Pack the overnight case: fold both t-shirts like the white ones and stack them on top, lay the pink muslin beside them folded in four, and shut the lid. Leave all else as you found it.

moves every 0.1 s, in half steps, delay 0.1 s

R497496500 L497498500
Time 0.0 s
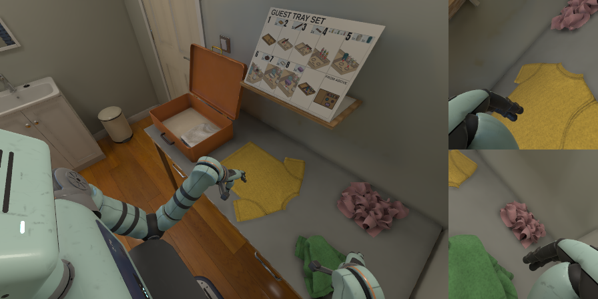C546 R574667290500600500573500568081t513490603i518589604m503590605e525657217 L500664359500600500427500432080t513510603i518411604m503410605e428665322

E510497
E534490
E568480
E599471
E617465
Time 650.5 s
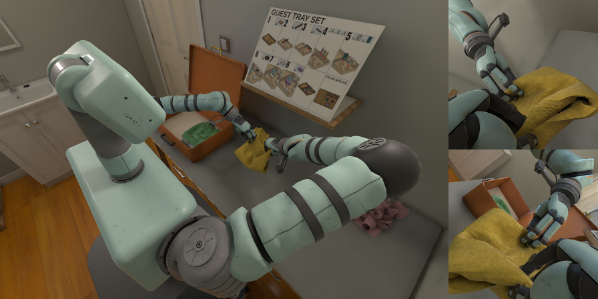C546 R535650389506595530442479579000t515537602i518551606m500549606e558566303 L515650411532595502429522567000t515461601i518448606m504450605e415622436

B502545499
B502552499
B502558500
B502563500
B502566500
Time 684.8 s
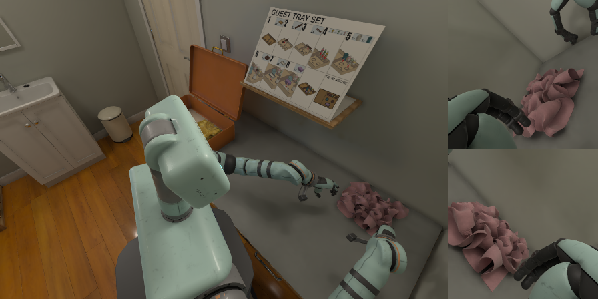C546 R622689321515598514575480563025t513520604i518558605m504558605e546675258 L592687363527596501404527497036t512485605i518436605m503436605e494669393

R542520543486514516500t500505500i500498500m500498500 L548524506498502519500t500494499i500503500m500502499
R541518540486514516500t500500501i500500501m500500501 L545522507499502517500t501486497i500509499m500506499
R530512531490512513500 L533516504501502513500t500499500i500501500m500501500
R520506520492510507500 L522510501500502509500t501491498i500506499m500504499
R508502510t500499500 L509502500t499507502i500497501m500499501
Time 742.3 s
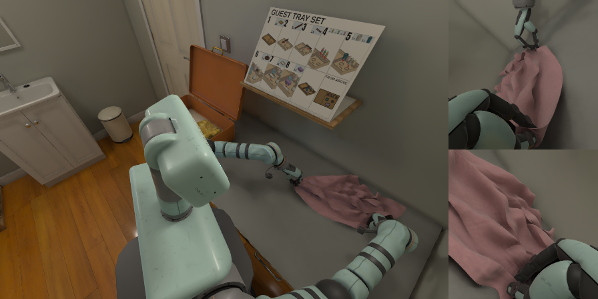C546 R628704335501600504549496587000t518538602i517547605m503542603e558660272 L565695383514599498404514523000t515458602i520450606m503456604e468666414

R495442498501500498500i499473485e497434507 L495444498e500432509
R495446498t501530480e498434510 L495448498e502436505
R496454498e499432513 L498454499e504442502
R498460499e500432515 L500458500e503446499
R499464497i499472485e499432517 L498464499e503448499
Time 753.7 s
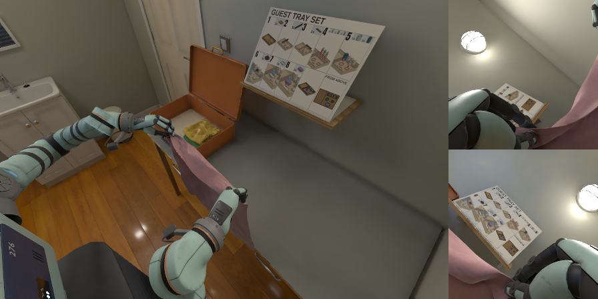C546 R503607313540574553544433560000t519537603i518546606m505540603e472656244 L450608374567574505426567494000t515459602i520450606m503456604e337621382

hold
hold
hold
hold
hold
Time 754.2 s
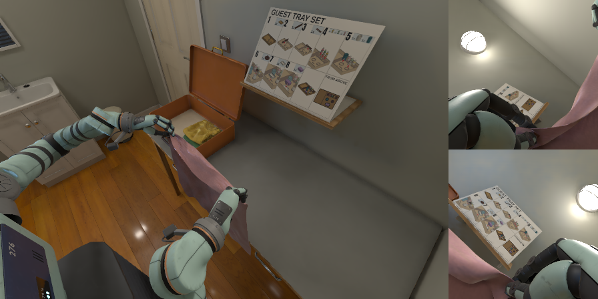C546 R503607313540574553544433560000t519537603i518546606m505540603e472656244 L450608374567574505426567494000t515459602i520450606m503456604e337621382

hold
hold
hold
hold
hold
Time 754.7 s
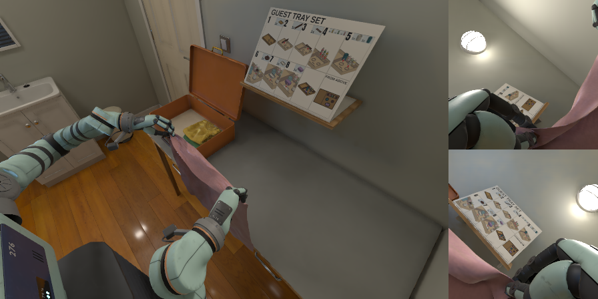C546 R503607313540574553544433560000t519537603i518546606m505540603e472656244 L450608374567574505426567494000t515459602i520450606m503456604e337621382

hold
hold
hold
hold
hold
R500514494499500501500 L498514496
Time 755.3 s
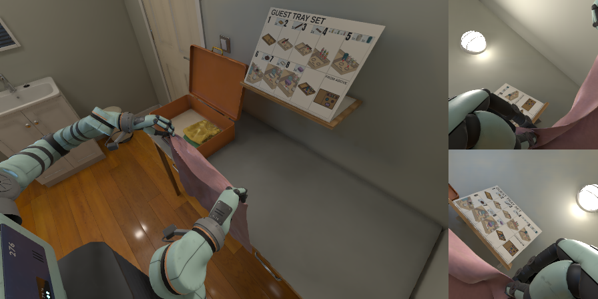C546 R503607313540574553544433560000t519537603i518546606m505540603e472656244 L450608374567574505426567494000t515459602i520450606m503456604e337621382

R502534494497500503500 L501534496500500503500
R504554493497500503500 L504552496499498507500
R504566493496500504500 L505564494499498507500
R507572493493500505500 L507570493500498508500
R507572493493500505500 L507570493500498508500
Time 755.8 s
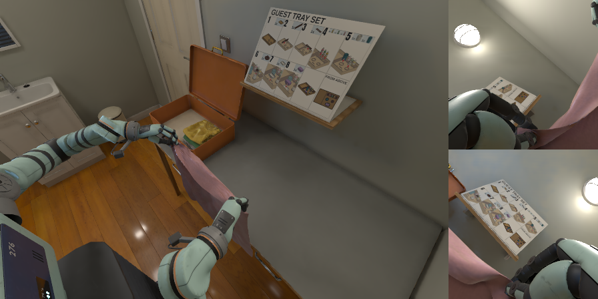C546 R504621312538577551547437562000t519537603i518546606m505540603e466662233 L450621374563577505423563493000t515459602i520450606m503456604e337629378

R507572493495500506500 L507572495499498507500
R507572493495500506500 L507572498499498507500
R508572494493502505500 L508570497499498507500
R510570495493502505500 L510570495500496508500
R512570495493502505500 L511570497499496510500
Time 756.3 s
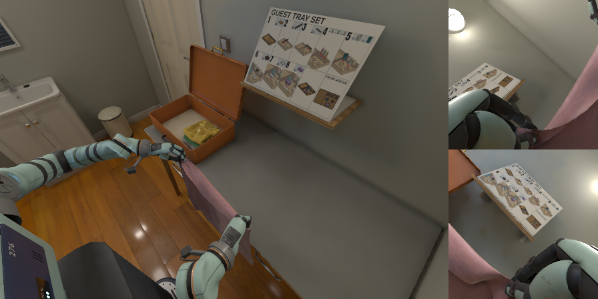C546 R507642311535582545550443565000t519538603i518546606m505540603e459667223 L453642373557582506419558491000t515459602i520450606m503456604e338639372

R515572495493502505500 L513572498498496509500
R515572498495502506500 L514572499500496508500
R517570499495502506500 L516568501500498508500
R519570503493502505500 L516568503499498510500t501485492i496519492m501505497
R519568506493502505500 L516568506498496509500t501482490i496522491m501506497
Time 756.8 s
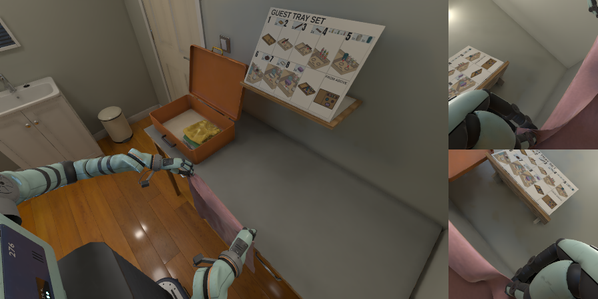C546 R511661311532586540554449567000t519538603i518547606m505540603e456668218 L456661373551586507415551489000t515459602i520450606m503456604e342645368

R518568510493500505500 L515568510500496508500t502478487i497524488m501508496
R518566513492500506500 L518566513500498508500t503475484i498527486m501509495
R522566517492500506500 L521566519499500510500t504472481i497529484m501510494
R527564521492500506500 L527564524498500511500t504471479i497530483
R531558525492500506500 L531558528499498510500m499511493
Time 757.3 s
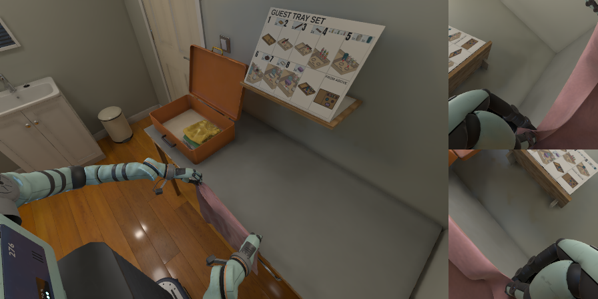C546 R516681314527590534557456570000t519538603i518547606m505540603e457667220 L461681377543590506411544486000t515459602i519450606m505456604e349649366

R536552532492500506500 L536550529499498510500
R542542537495500506500 L542542534499500510500
R545530537496500504500 L543532539499500507500
R539518532496500502500 L537518533499500504500
R528506522496500502500 L527508524500500503500
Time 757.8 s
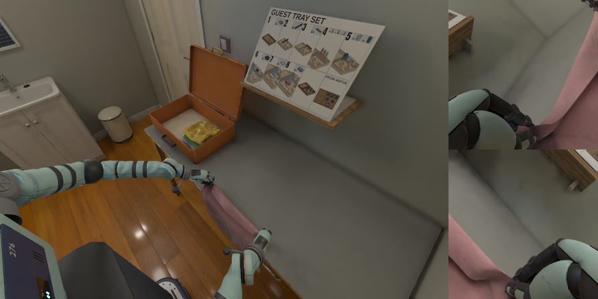C546 R527695323522593528559464573000t519538603i518547606m505540603e466663231 L472695386535594505408535485000t516459602i520450607m507456605e365644369

R515500510499500501500 L512500513
Lt502473482i495528485m498511494
Lt500479488i496524489m497508496
Lt499486493i496519492m497506497
Lt499489495i496517493m498505497
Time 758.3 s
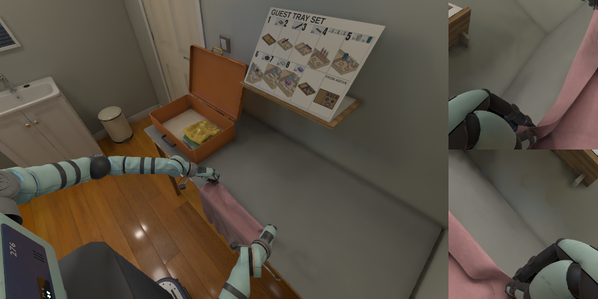C546 R531697327521594527559466573000t519538603i518547606m505540603e469660235 L476697390534594505407534485000t516459602i520450607m506455605e372640370

Lt500488495i498518493
hold
R499496499
hold
hold
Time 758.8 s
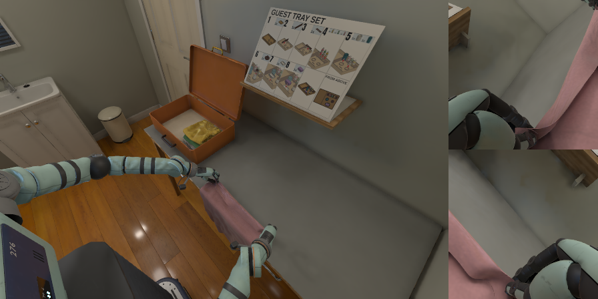C546 R531697327521594527559466573000t519538603i518547606m505540603e469660235 L476697390534594505407534485000t514459602i517449607m503456605e372640370

hold
hold
hold
hold
hold
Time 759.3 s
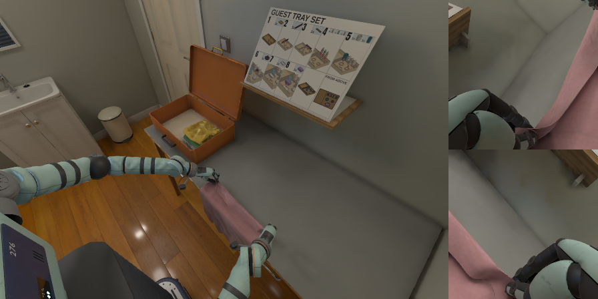C546 R531697327521594527559466573000t519538603i518547606m505540603e469660235 L476697390534594505407534485000t514459602i517449607m503456605e372640370

hold
hold
hold
hold
hold
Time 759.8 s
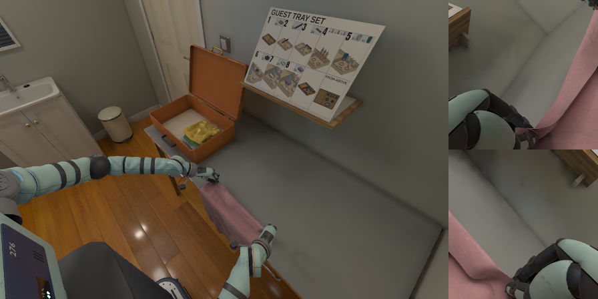C546 R531697327521594527559466573000t519538603i518547606m505540603e469660235 L476697390534594505407534485000t514459602i517449607m503456605e372640370

hold
hold
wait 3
B501500500
B508500500
B518500500
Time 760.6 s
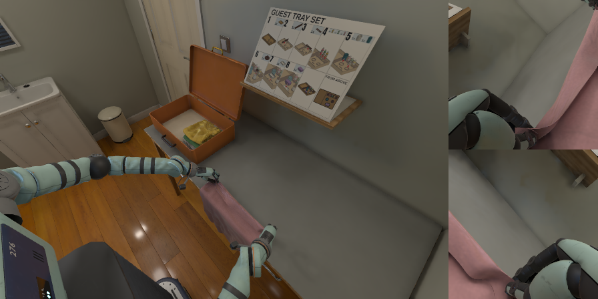C546 R531696327522594527559466573000t519538603i518547606m505540603e470660236 L476696390534594505407535486000t514459602i517449607m503456605e373640371

B528500499
B537500499
B545499499
B551499499
B556500498
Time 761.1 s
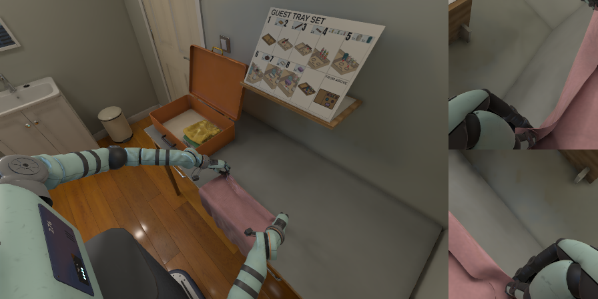C546 R546697339522594527559466573000t519538603i518547606m505540603e482660246 L491697402534594505407534486000t514459602i517449607m503456605e385640382

B560500498
B562499498
B562499499
B560499499
B556500498
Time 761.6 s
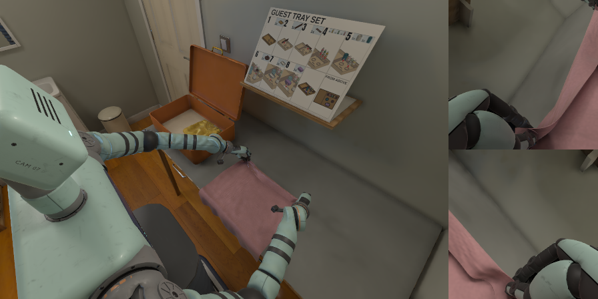C546 R572697360522594526560466573000t519538603i518547606m505540603e507660267 L517697424534594505407534486000t514459602i517449607m503456605e410640403

B550500498
B544500499
B536499499
B527499499
B516500500
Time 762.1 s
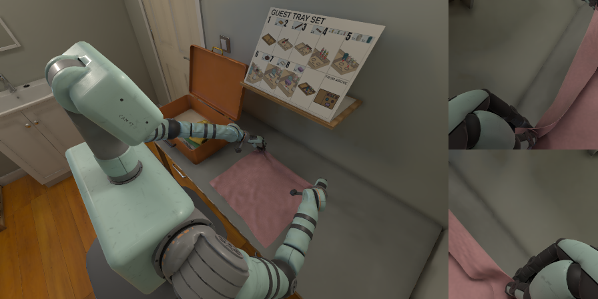C546 R591697375522594526560466572000t519538603i518547606m505540603e526660283 L537697439534594504407534487000t514459602i517449607m503456605e430640420

B507500500
hold
hold
hold
hold
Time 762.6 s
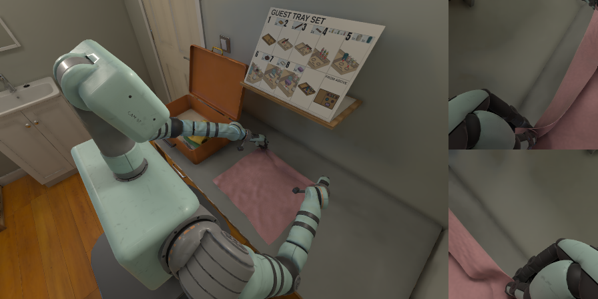C546 R592696376522594527560466572000t519538603i518547606m505540603e530661286 L538696440534594505407535487000t514459602i517449607m503456605e434640423

hold
hold
hold
hold
hold
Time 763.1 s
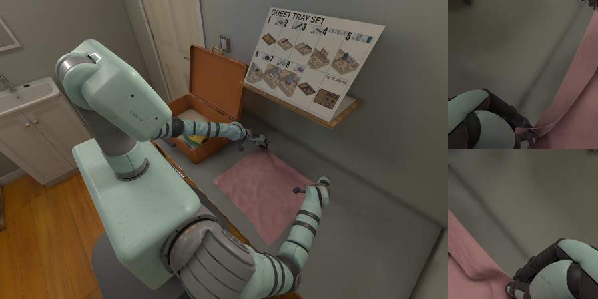C546 R593697377522594526560466572000t519538603i518547606m505540603e530660286 L539697441534594504407534487000t514459602i517449607m503456605e434640423

hold
R494488495497500503500 L495486493500504503500
R485476490495500503500 L489474488500508506500
R477464483492500506500 L479466485499512507500t501486493i500520492m500505497
R471460478491500508500 L474460478499514510500t501487493
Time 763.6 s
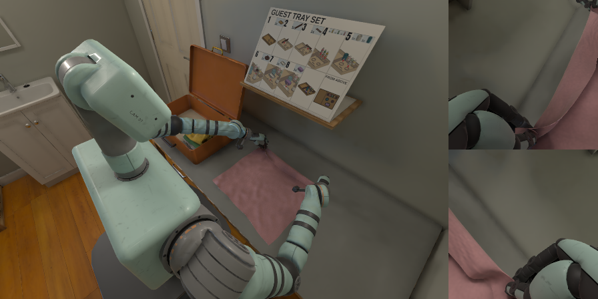C546 R591694375520595524561469573000t519538603i518547606m505540603e529661285 L537694439531595503406532491000t514459602i517449607m503456605e433639425

R468462475489500509500 L473460474499516510500t500484492i498521491m501506497
R468466475489502509500 L471466472499516510500t501480489i493521490m501507496
R468470473489502509500m500491495 L470470471501518511500t502477486i494524488m501509495
R467474471489500509500i497471483 L467472471501520511500t504474483i497527486m501510495
R465476470489500509500 L465474467499520510500t504471480i495529485m501511494
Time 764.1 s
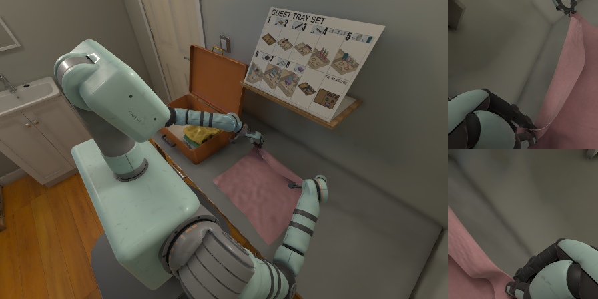C546 R581684368511598513564483575000t519538603i518547606m503539603e526663282 L528684432522598499403522507000t514459602i520451606m503456604e425629432

R464478469488502511500t500533478i497470483 L463478466501518508500t504470478i495530483m501512493
R462480467488502511500 L461480466502518510500
R461482466488500508500 L459482465501520511500
R461486466488500508500 L462486465499520510500
R462490467489502509500 L462490465499518510500
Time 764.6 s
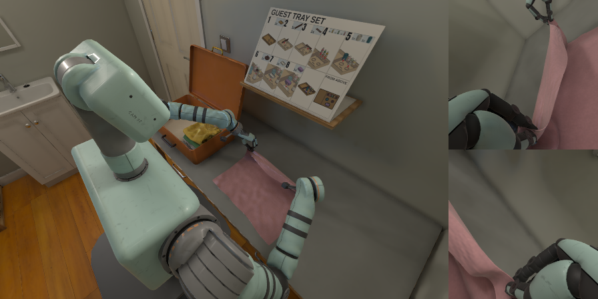C546 R571680359504600504565495576000t519538603i518547606m503539603e522665281 L519680423513599497404514523000t515458602i520451607m505456605e420624435

R463496466489502509500t500533477e492504488 L463494466499516510500
R462500465489502509500e503500479 L465498467496516510500
R461502466488500511500e494504482 L463500466494516510500
R461504466488500511500 L462502467494514510500
R461506466488502511500 L462504467494514510500
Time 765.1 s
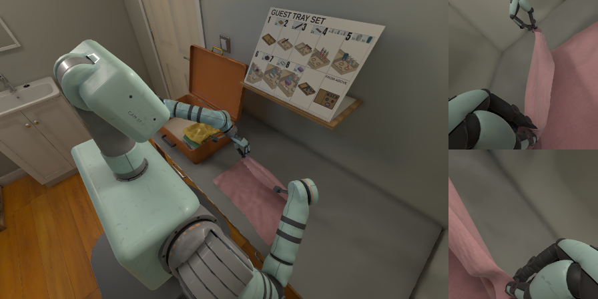C546 R559680349494600493566510574000t519539603i518547607m503539603e517667276 L508680414503600493408505538000t515458602i520450607m505456605e415621437

R462506465489502509500 L463506466494514510500
R462508467489500509500e487504484 L465508467495514509500
R464510469489502509500e500500476 L464508469495514509500t503472481i495529484m499512493
R465514467490502512500e490502481 L465512467495514509500t502478487i496524488m499509495
R465516467490502512500e478506489 L466516468495514506500t500485492i496520491m498507496
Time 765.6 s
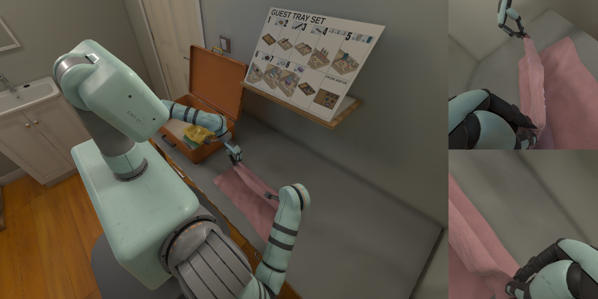C546 R550683341486598484566521572000t519539603i518548607m503539603e514668272 L498683406494599488413500549000t516458602i520450607m506455605e413621437

R466520468488502511500 L468520470493516505500t500488494i496517493m499506497
R467522471489500509500 L468522473493514505500t500488494i497518493
R474520478492500506500 L474520478496510505500
R482514484493500505500 L482514484497508503500
R492506491 L492506491
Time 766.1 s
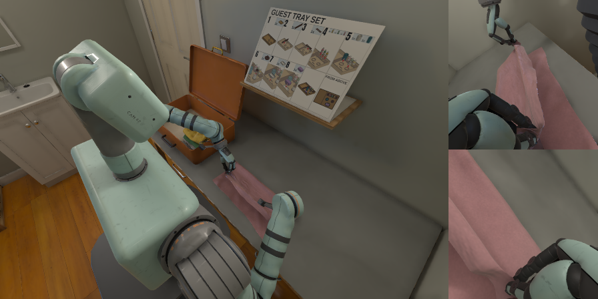C546 R541689333477594475564533569000t519539603i518548607m503539603e506670268 L490689398488598484420500560000t515459602i520450607m504456605e411624435

R498502496 L498500496499502502500
hold
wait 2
L498496499
L500496500
R504504501503502500500 L503502503503502497500
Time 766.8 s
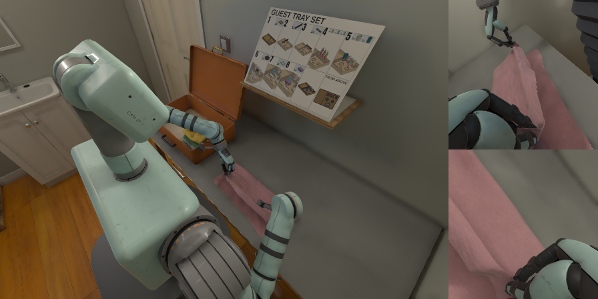C546 R541690333477594475564534569000t519539603i518548607m503539603e506670268 L490689398487598484420500560000t515459602i520450607m504456605e411624435

R509510505505502497500 L508510507504502495500
R507518504507500495500 L508518507507504492500
R506524502508500494500 L506524505508506491500
R501526498509500492500 L502526501507506492500
R497526495509500489500 L498526499504506495500
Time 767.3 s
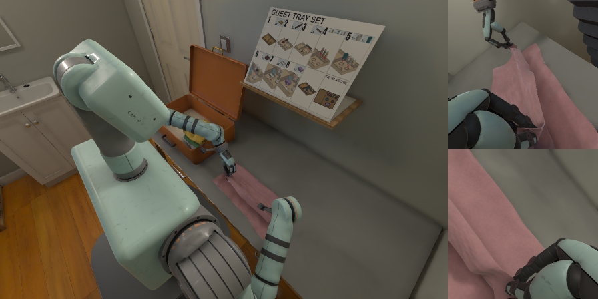C546 R543695335481596481566527570000t519539603i518548607m503539603e507669262 L492695400493599489423501564000t515459602i520450607m504456605e411628433

R494522492507500492500 L497522497504504495500
R495514493505500497500 L495514496503502497500
R495506496504500498500 L495506496
hold
hold
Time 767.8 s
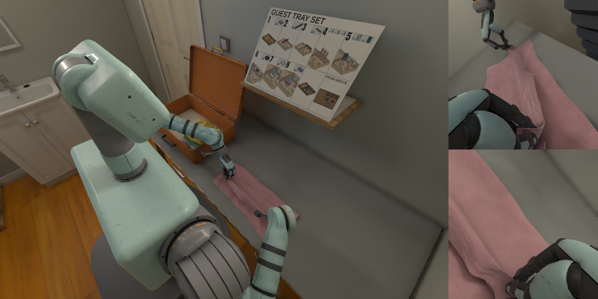C546 R542699334485598485567521571000t519539603i518548607m503539603e506669257 L491699400495599491424502565000t515459602i520450607m504456605e411631432

hold
hold
R503484500 L500482500
R507468504501500498500 L502466501502498501500
R511454509503500497500 L506454505502494501500
R514446512501500496500 L510446506499494502500t500485493i496519492
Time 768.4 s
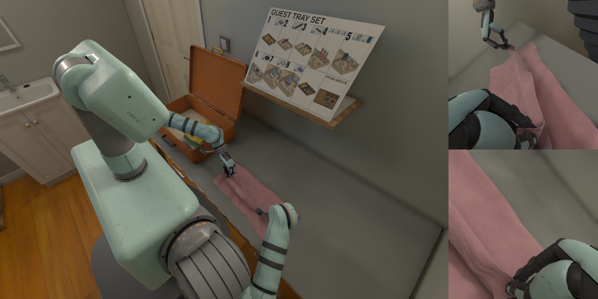C546 R543694335486598486567520571000t519539603i518548607m503539603e507669260 L492693400494599491423501564000t515459602i520450607m504456605e411627434

R518444513501500496500 L512444510499494502500t501482491i496521491m500508496
R520446517503498497500 L514446512500494503500t501483491m500507496
R523446520503498497500 L519446514500496500500t501487494i498518493m500505497
R527446521504500495500 L524446518503500497500
R530448523505500494500 L527446524504500495500
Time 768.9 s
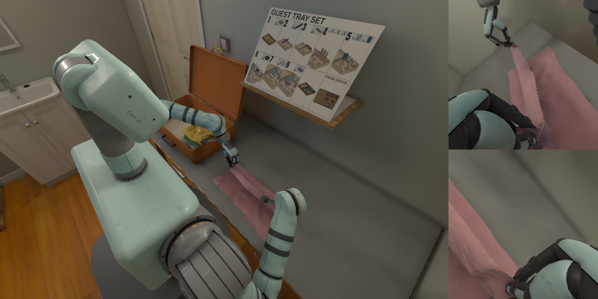C546 R549681340489599488567516572000t519539603i518548607m503539603e511669268 L497680404494599491420501560000t515459603i520450607m503456605e412621437

R533450526505500494500 L532450527503500497500
R535458530505500494500 L538458530503500497500
R536468531505500494500 L539468531504500495500m501506497
R539480531507500495500 L541480532504500495500
R541490532507500495500 L541490535504500495500t500485493i496519492
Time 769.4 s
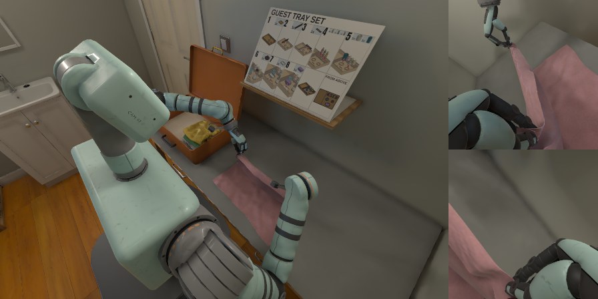C546 R559670349494600493568509573000t519538603i518547607m503539603e520666279 L507670413498600494420502561000t515459603i520450607m503455605e418615438

R544496535507500492500 L542496537504500495500t501482490i496522490m500508496
R545498536507500492500 L544498538505500494500t502478487i496525488m500509495
R542498537508500494500 L544498535507500495500t503475484i498527486m501510494
R541500535508500494500 L542500534507500495500t504472481i497530484m502511493
R542512534507500492500 L541510535504500495500t505469478i496532483m502512493
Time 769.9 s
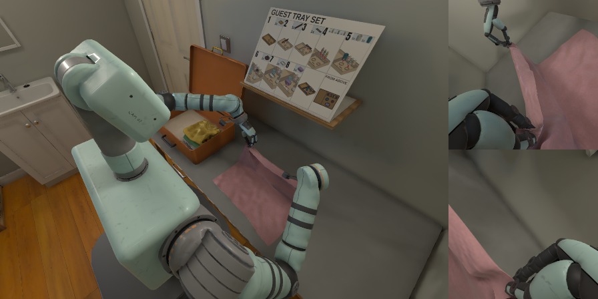C546 R571670359499600499568502573000t519538603i518547606m503539603e528662284 L519670423502600497421503561000t514458602i519450607m503456605e428617437

R541526532505500494500 L541524535504498495500
R536538529505500494500 L535536530504498495500
R526546519 L524544521m502512493
R505548504500500500500i497469483 L505548504502500501500
R486546488496500505500 L486546488500500503500
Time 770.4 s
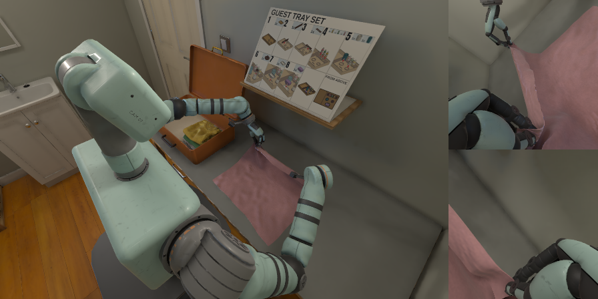C546 R580680367502600502568497573000t519538603i518547606m503539603e533659286 L528679431504600499421504561000t514458602i520451607m502456604e439622432

R471542475493500508500 L471540475496500505500t504472481i496529484m502511494
R464536469492500509500t500534477i497469482m502492495 L462534467495500506500t503478487i496525488m502509496e479514500
R460528463491500508500 L458526466495500506500t502485492i497520491m501507497e472508505
R460520463491500508500 L456522465493500508500t501484491
R458518463489500509500 L456518462493500508500t502480489i497523489m501508496
